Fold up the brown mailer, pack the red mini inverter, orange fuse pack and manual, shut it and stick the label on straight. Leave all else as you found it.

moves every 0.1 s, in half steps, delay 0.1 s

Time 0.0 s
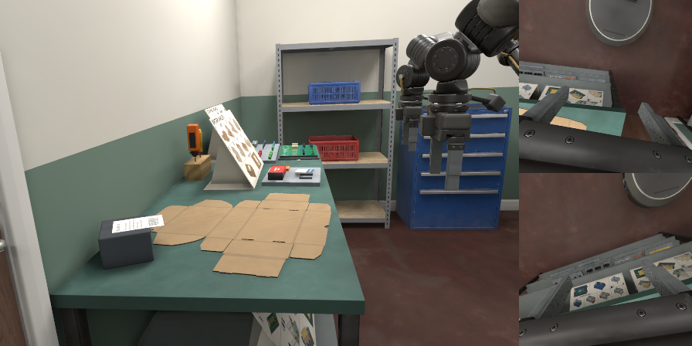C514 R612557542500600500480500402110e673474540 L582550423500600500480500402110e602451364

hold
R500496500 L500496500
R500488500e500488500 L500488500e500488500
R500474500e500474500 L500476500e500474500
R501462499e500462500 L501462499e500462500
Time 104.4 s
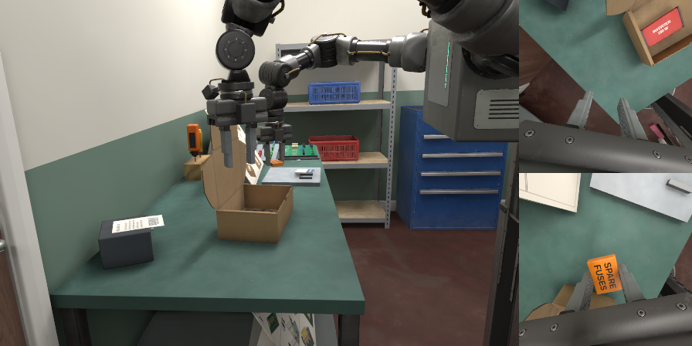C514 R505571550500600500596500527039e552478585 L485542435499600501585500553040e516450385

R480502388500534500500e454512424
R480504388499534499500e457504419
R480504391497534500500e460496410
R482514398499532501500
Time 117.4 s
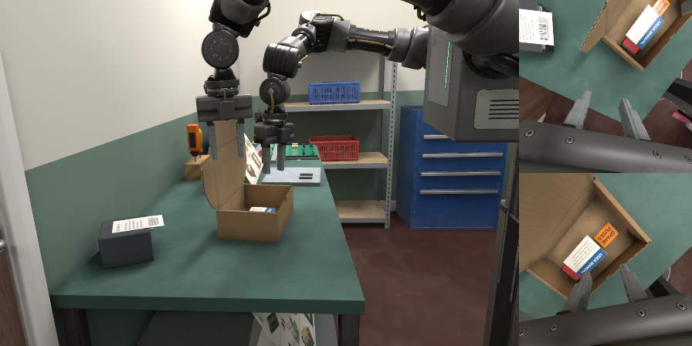C514 R505562503495600501564503577045e539466549 L478540447502600507599497517045e514450396

R513484516501462501500 L494498511501508501500
R513484516501460501500 L494500511501510501500
R513486513501460501500 L494498511503510500500
R510486513500460500500 L494498511501510499500
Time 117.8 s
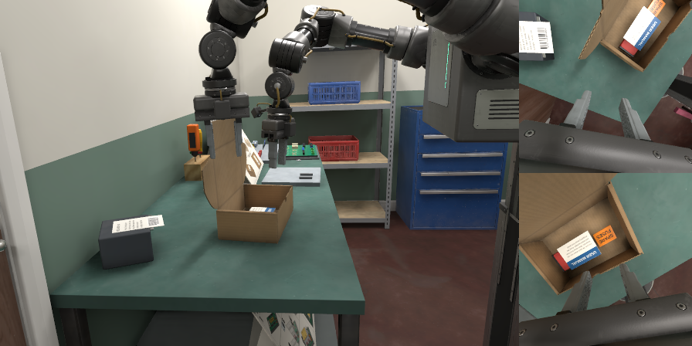C514 R508558506493600500539503592045e541462553 L477540449502600508599497510045e514450398

R507488513500462500500 L494498511501508499500
R504488516501462501500 L494500511501508501500
R504490516501462501500 L494500511501510501500
R503490514499462501500e510482513 L494498508501510499500
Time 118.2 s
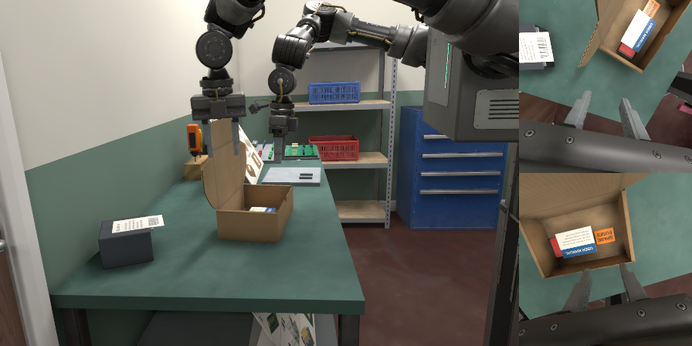C514 R509556509493600498512502599045e543458556 L475540452503600509600497503045e513450400

R500490514499460501500 L494496508501510499500
R497490514499460501500 L494498511501508501500
R494492514499462501500 L494498511501508501500
R494494514499462501500 L494498511503510500500
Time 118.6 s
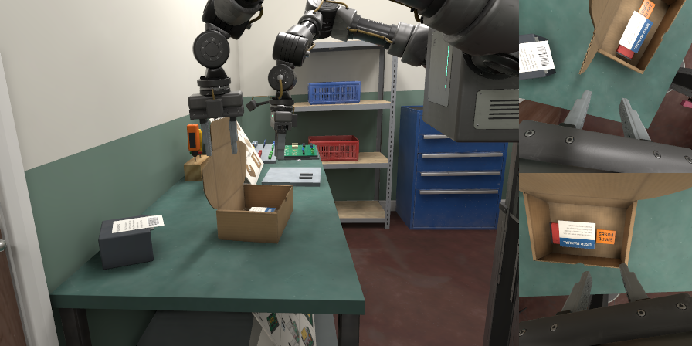C514 R508555512493600496487503599045e545455559 L474539454503600509600497498045e513450403

R491492514499460501500 L494498511501510499500
R493492513499462501500 L494500511501510499500
R494492514499462501500 L493498510501510501500
R494494514499462501500 L494498508501508501500
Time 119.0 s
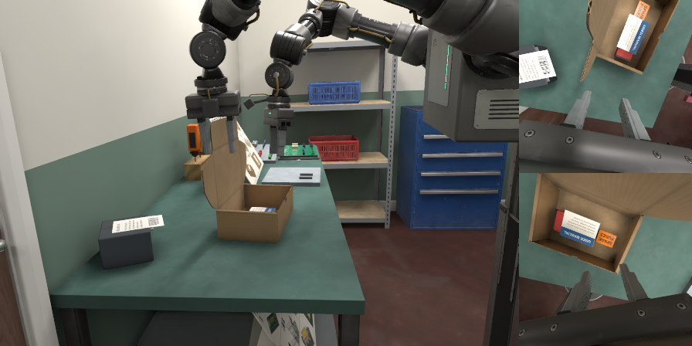C514 R506553515494599492456504589045e546454562 L473539456504599510599497489045e513450405

R493494515499460501500 L494496511503508500500
R493494513499460501500 L494498511501510499500e497510508
R493492513499462501500 L494498511501510499500e496512510
R493492515499462501500 L493500510500508500500e497508511
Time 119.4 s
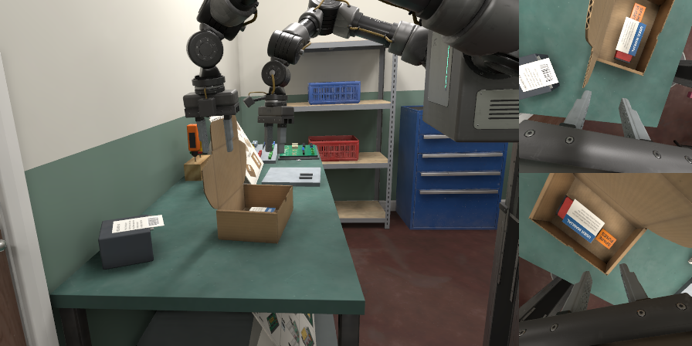C514 R505552518495599490435504575045e548452564 L472538458506599511599496483045e512452408

R493492515499460501500 L493500510501508501500
R496494515499460501500e503504511 L493498510501508501500
R494494514499462501500e503506511 L493498510501508499500
R494494514499462501500 L491500508501506499500
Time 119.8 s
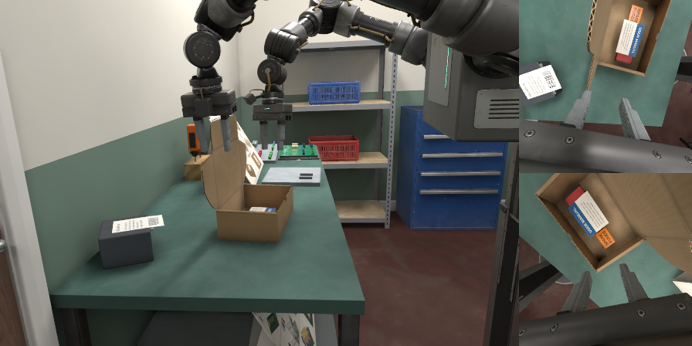C514 R504550521497599488416504554045e549452566 L470538460506599512597497478045e512452411

R493492515499462501500 L490502507500506500500
R490490518499462501500e503500506 L489502506
R486488522499466501500e500506508 L489502506501502501500
R471478536500476500500e500508508 L487504507
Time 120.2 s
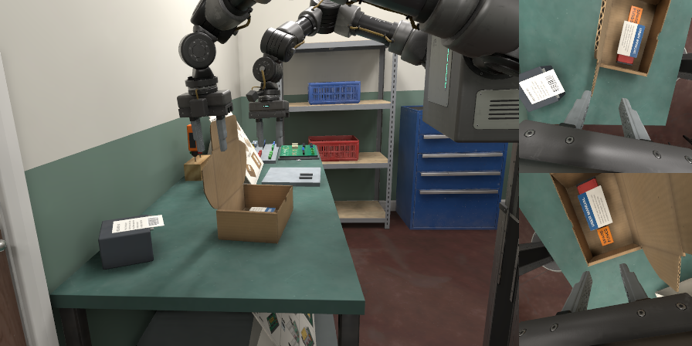C514 R501548525500599486404504529045e549452567 L468539462506599512597497475045e512454414

R455468552500484500500e500506506 L486506505500502500500
R443464564 L484506504
R436464566 L484504504
R431476550e478520466 L484506504e496518515
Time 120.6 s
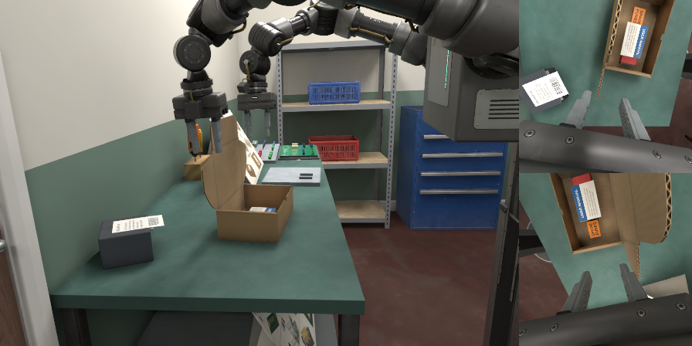C514 R490541538501599486403504522045e549452566 L465540463507599512596497474045e512455418

R437494527e468538456 L486506500e494522514
R460506511 L489504500
R484504501
hold
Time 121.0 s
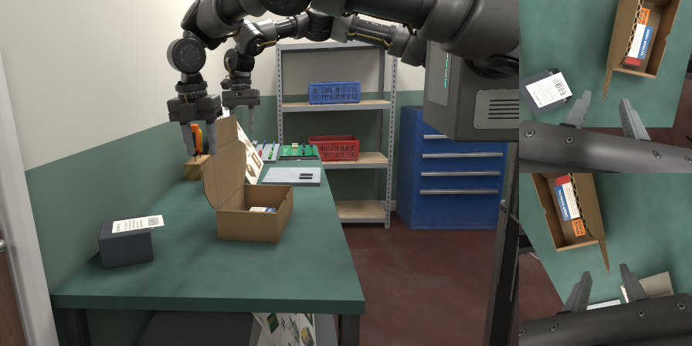C514 R481541541501599486403504522045e544457559 L462541463507599512596497474045e511458420

hold
hold
hold
R499526496500500500485 L501526501501500499485
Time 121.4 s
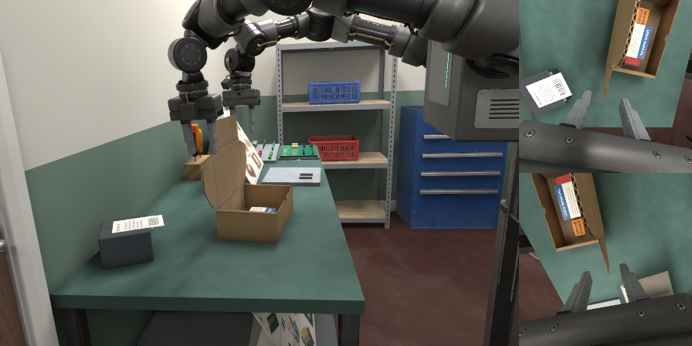C514 R482541541501599486403504522045e544457559 L463541463506599512596497474045e511458420

R499548493497500500500 L504548504
R502560493 L504560507
R500554494 L503554509500498500500
R501536496 L504536504
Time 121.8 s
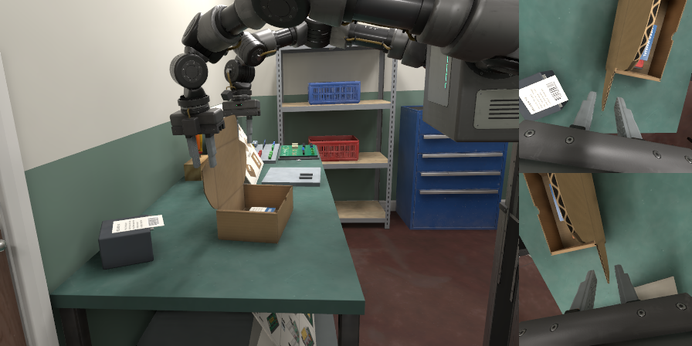C514 R482552540501599485403504522030e543464561 L463552464507599512597496474030e509465420

hold
hold
R501498499500500500482 L503498500500500500482
hold
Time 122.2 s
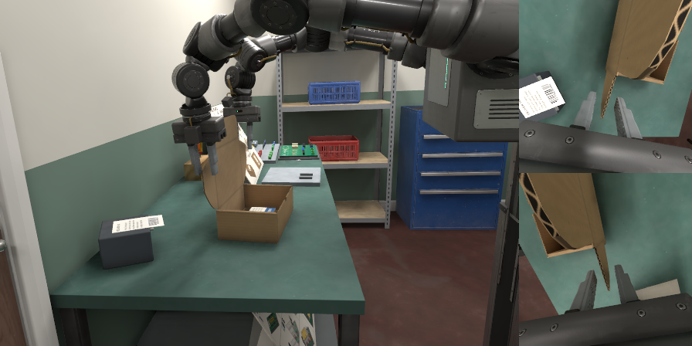C514 R482553540501599485403504522030e542465561 L464553464507599512597496475028e509466420

L499500501
R500500500
hold
hold
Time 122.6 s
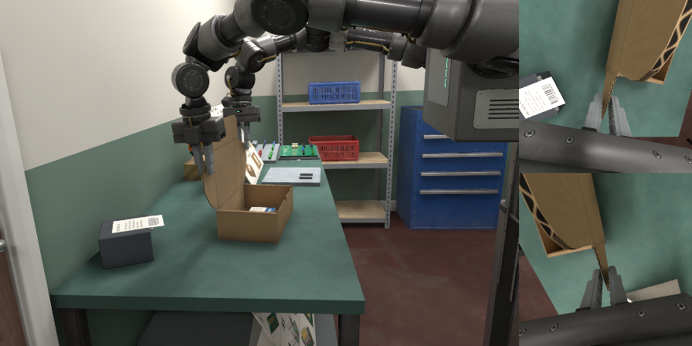C514 R482553540501599485403504522012e542465561 L463553465507599512597496475012e509466420

R501500499500500500488 L500500500500500500488
R500500500 L500500500
hold
hold
hold
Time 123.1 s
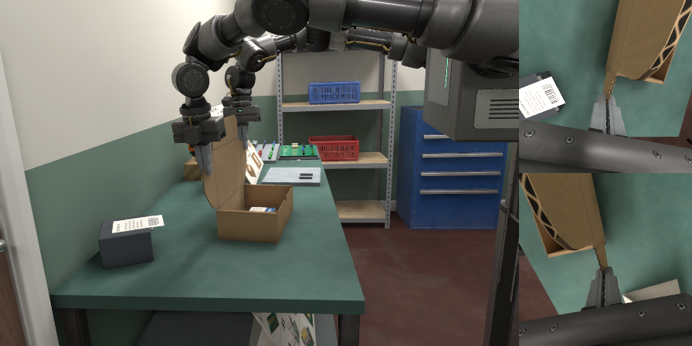C514 R482553540501599485403504522002e542465561 L463553464507599512597496475002e509466420

hold
R503500500500502500500 L503500500500498500500
R507500499501514501500 L508500500500484500500
R513500496501528501500 L513500499499470501500
R516500493501536501500 L518500499500464503500
R517500492501540501500 L518500499500462503500
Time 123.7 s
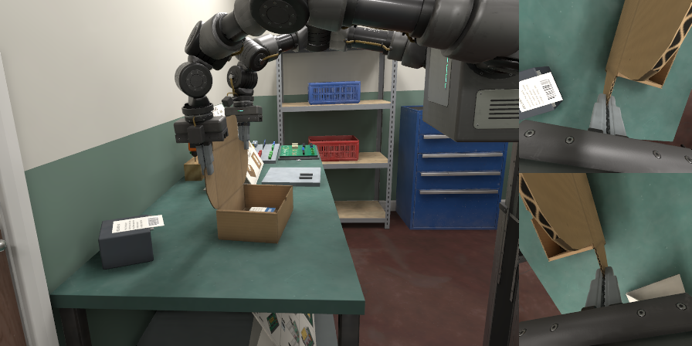C514 R484553539497599487408502539002e544465565 L466553464503599513600498492002e508466414

R516500490500538500500 L518500502500462500500
R514500492500538500500 L517500503500460500500
R513500490499538501500 L517500503501462501500
R514500489500540503500 L518500504501462501500
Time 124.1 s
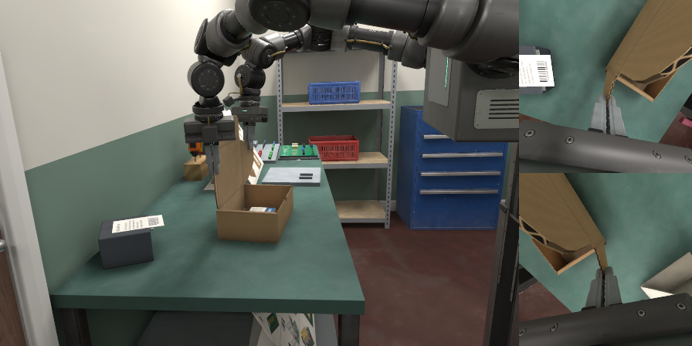C514 R487553537493599489420501560002e546465571 L469553464499599513599499517002e508466409

R513500487500540503500 L517500506501460501500
R511500489499538501500 L517500506501462501500
R510500487499538501500 L515500507501462501500
R511500486499540501500 L517500509501462501500
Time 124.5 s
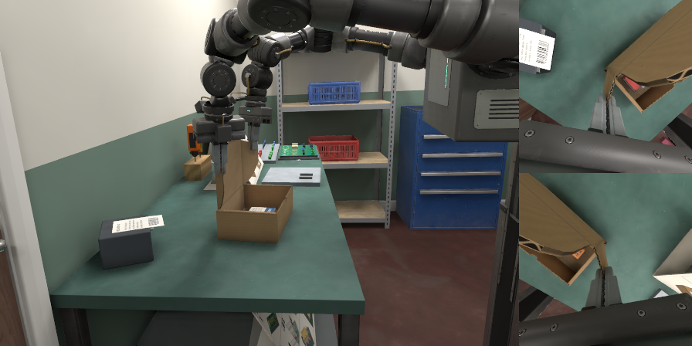C514 R489553535488599492440500580002e547467573 L472553465493599512590501544002e508468406

R510500485499540501500 L517500509501462501500
R509500486500538500500 L515500510501462499500
R507502485500538500500 L514500511501462499500
R507502485499538501500 L514502511501462501500
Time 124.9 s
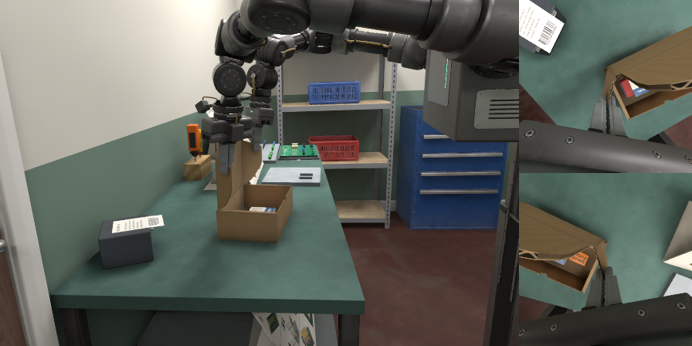C514 R491553532485599496465499594002e546468572 L475553467489599510574501567002e507469406

R507502485500538503500 L514502511501462501500
R504502485499538501500 L513502513501462501500e503492517
R504500485499538501500e493496482 L511500514503462500500e504482521
R503500483499538501500e493484476 L511500514503462500500
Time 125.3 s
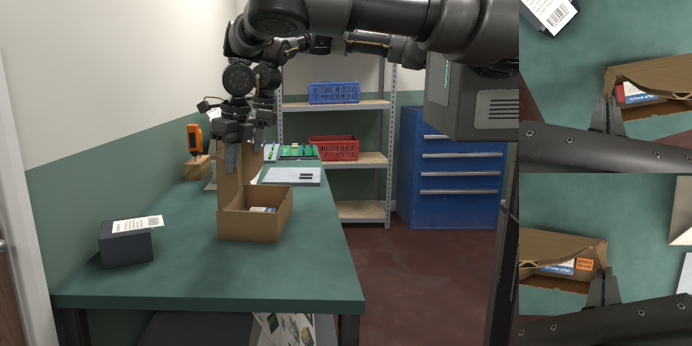C514 R492553529482598500493499600002e545469570 L478553469485599508552501585002e508468409

R502502484499536501500e493486476 L508500514501462501500e503494523
R500502483499538501500e492494477 L508502514501462501500e505488526
R502502484499536504500e493494479 L510502513503466503500e504488521
R503504486500532508500e496488482 L511504511504468507500
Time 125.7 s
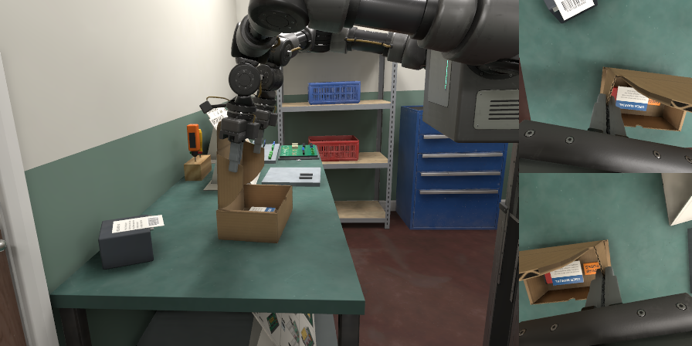C514 R492554526481598504521500598002e544466565 L479554472482598505526500596002e508466414

R511510489503520517500e500492494 L517510506505478514500
R520514492505510526500 L524514499507490524500
R527518493507504530500 L527520496507498530500
R527522493508500531500 L527522493508500531500
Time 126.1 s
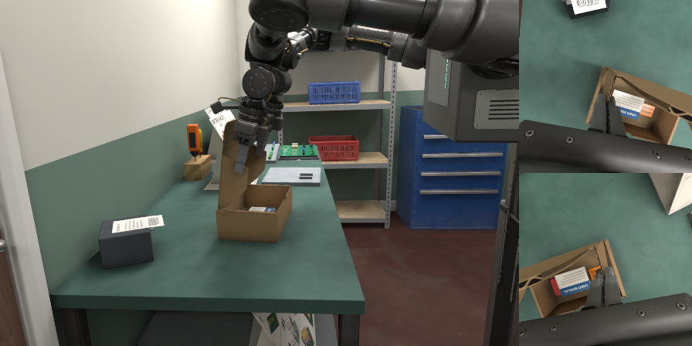C514 R495556524468594509533502594002e544466566 L483556472468594506513498599002e508467413

R527524493508500534500 L527524493508500534500
R527526493508500534500 L527526493507500533500
R527528493509500533500e479518450 L527530493508500534500e502518548
R524528493508500531500e477506425 L526528495508500531500e509506569
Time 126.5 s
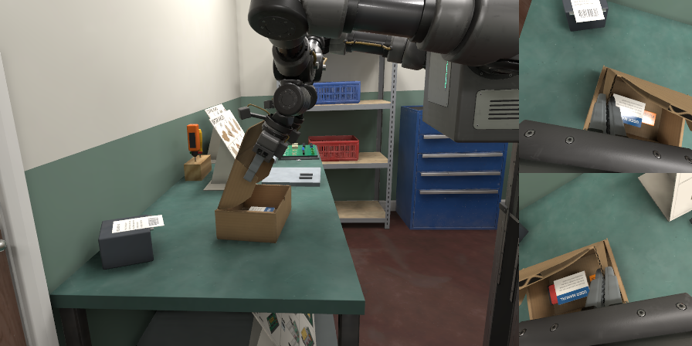C514 R501561522445582515533505594002e541470560 L488561471444582512514495599002e508471418

R516518496505498520500e484500440 L518518496504500518500e509500552
L509508497500502506500e504500521
hold
hold
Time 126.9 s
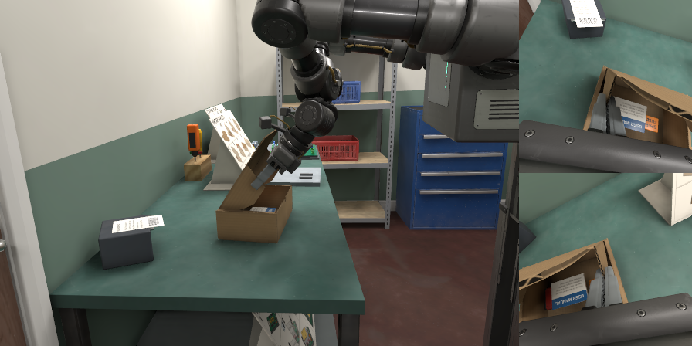C514 R504564522435574517531506595002e539470552 L491564470434574514515494599002e509471425

L500502500501500499516
hold
hold
hold
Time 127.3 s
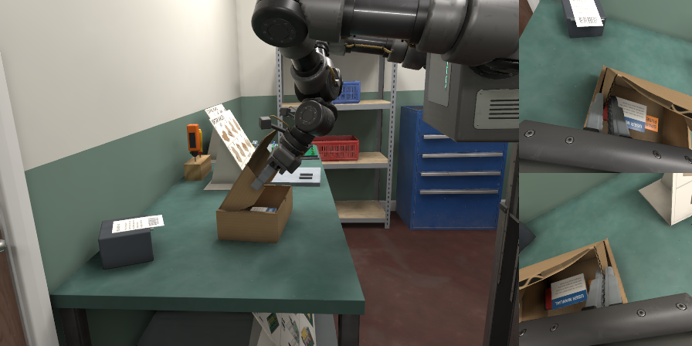C514 R503564522435574517531506595002e539470553 L491564470435574515515494599018e509471424

L504496499499502499522
L521474490497506497500e507466499
L536456479499510496500e510442485
L527466471509506486500
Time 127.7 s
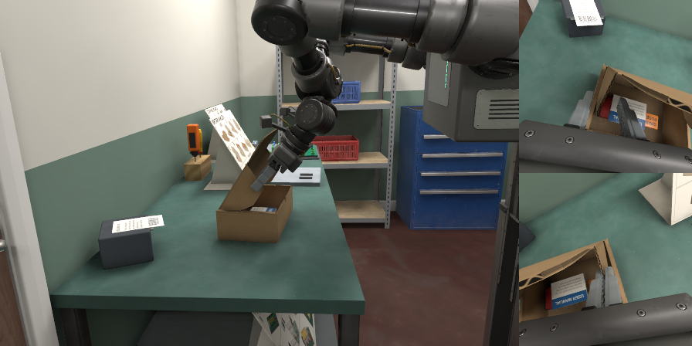C514 R503564522435574517531506595002e539470553 L494560469436575516518494598040e510465423

L510490468519500476500
L498502466524498471500
L495504466526498469500
L495502469526498469500
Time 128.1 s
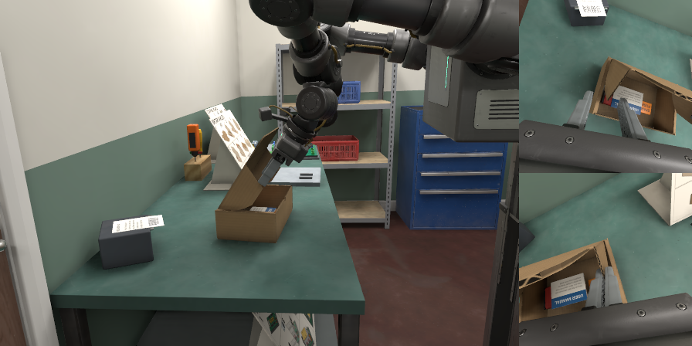C514 R503564522435574518532505595002e539470552 L496558463450582526516479596040e508467394

L498500472524498471500
L499498476524498471500
L497496480527496471500
L499494484527496471500
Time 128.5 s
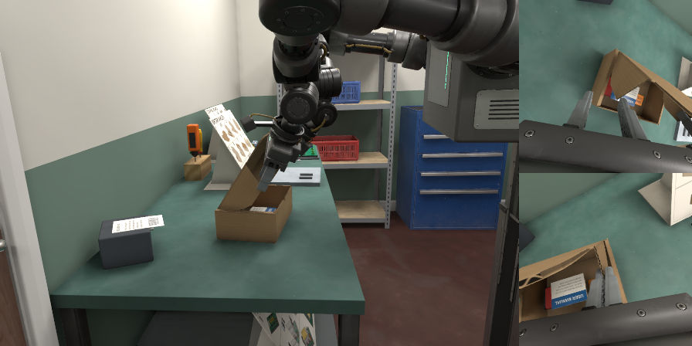C514 R503564522435574517532505595002e539470552 L496558457469585542506457590040e513475370

L499492490526498469500e528520434
L500490494524498471500
L499488499524496471500
L499488504524496471500
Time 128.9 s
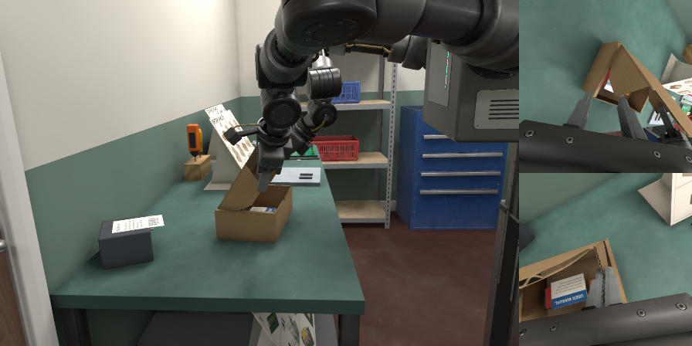C514 R503564522435574517532505595002e539470552 L496556455484582555495444582040e518479359

L498486507526496469500
L501486507526498472500
L500484508526498472500
L498482507524496471500
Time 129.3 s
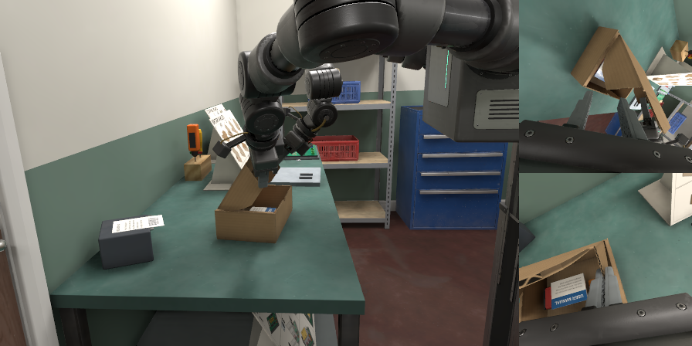C514 R503564522435574517532505595002e539470552 L495553457501571571477431569040e521484354

L498482507524496471500
L498484507526498469500
L497482508526498472500
L498482507524496471500
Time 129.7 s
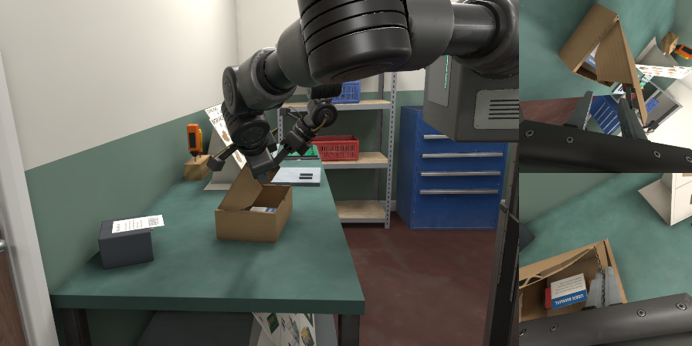C514 R503564522435574517532505595002e539470552 L495549459514555582460427556040e522491351

L498482507524496471500
L497482506524496471500
L497482506527496471500
L497480506527496471500
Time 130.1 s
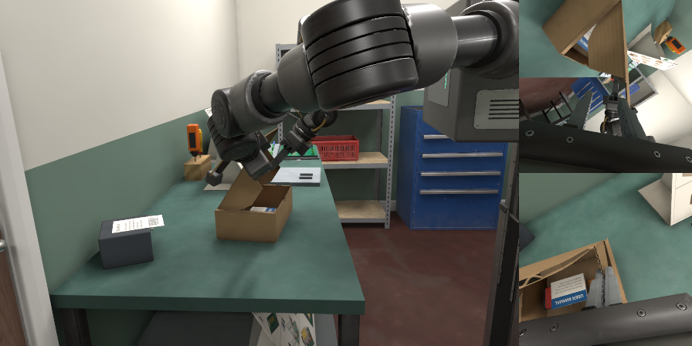C514 R503564522435574517532505595002e539470552 L494546460520539590445429543040e523498350

L497480506524498471500
L494480506524498471500e504538504
L496482507524496471500e507544504
L494482506526496472500e510548504
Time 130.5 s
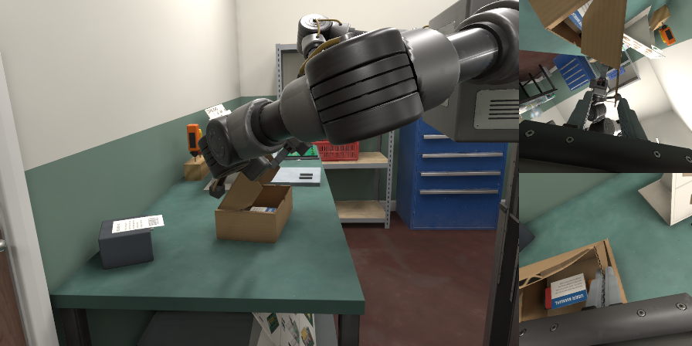C514 R503564522435574517532505595002e539470552 L493542461524517595429436530040e525507351

L496482504524496473500
L499488501516498482500
hold
hold
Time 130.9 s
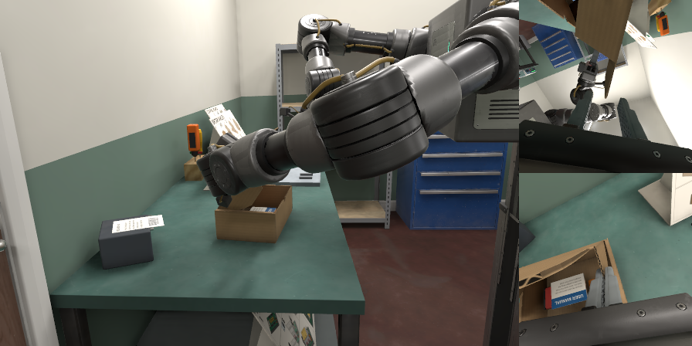C514 R503564522435574517532505595002e539470552 L493538462524500597419445520040e526513351

hold
L503500520500500500490
L505500540
L509500550
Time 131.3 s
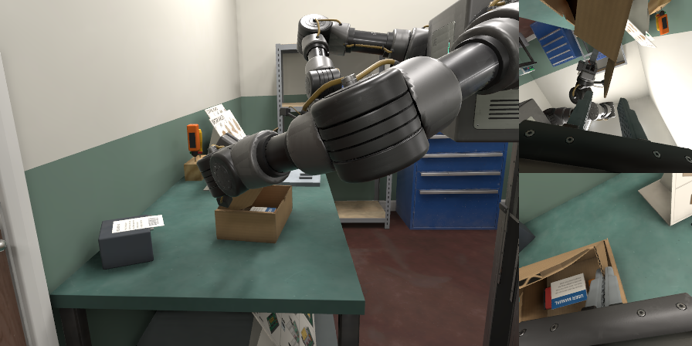C514 R503564522435574517532505595002e539470552 L493539464524500597419445520030e525514354

L509502550501500501500
L508502548
L507500544
L504498527
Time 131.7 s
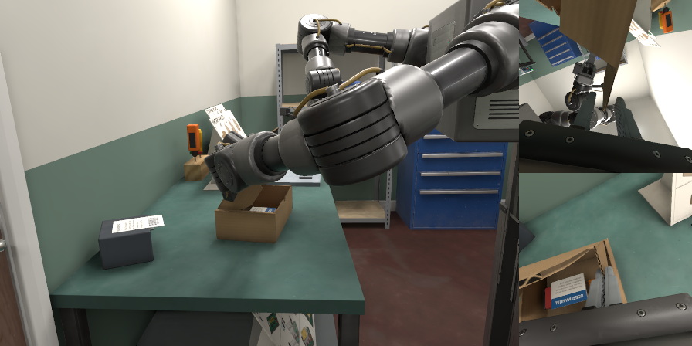C514 R503564522435574517532505595002e539470552 L495539476524500597420444520030e522517360

L503500509
hold
L501500499500500500482
hold
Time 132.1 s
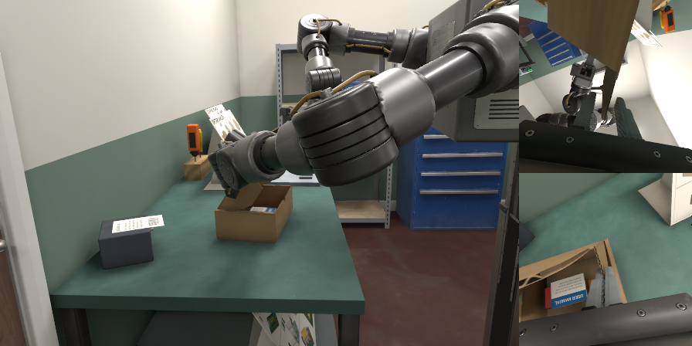C514 R503564522435574517532505595002e539470552 L496539477524500597420444520030e522517360

hold
hold
L499500499500500500488
hold
